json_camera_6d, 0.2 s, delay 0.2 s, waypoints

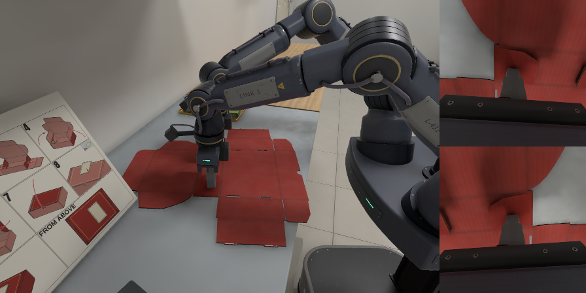R -9 10 833, 2 85 53, 8 -53 85, 0. L -21 91 704, 2 85 53, 8 -53 85, 0. Base. Camera 468, -2 -85 -53
{"right": {"position": [-0.009, 0.010, 0.833], "rotation": [-0.997, -0.026, 0.078, 0.080, -0.526, 0.847], "gripper": 0.000}, "left": {"position": [-0.021, 0.091, 0.704], "rotation": [-0.997, -0.023, 0.078, 0.078, -0.529, 0.845], "gripper": 0.000}, "base": [0.000, 0.000, 0.000]}

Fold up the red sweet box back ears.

{"right": {"position": [0.009, -0.026, 0.824], "rotation": [-0.997, -0.025, 0.078, 0.080, -0.526, 0.847], "gripper": 0.000}, "left": {"position": [-0.006, 0.068, 0.673], "rotation": [-0.996, -0.022, 0.081, 0.081, -0.525, 0.848], "gripper": 0.000}, "base": [0.000, -0.001, 0.000]}
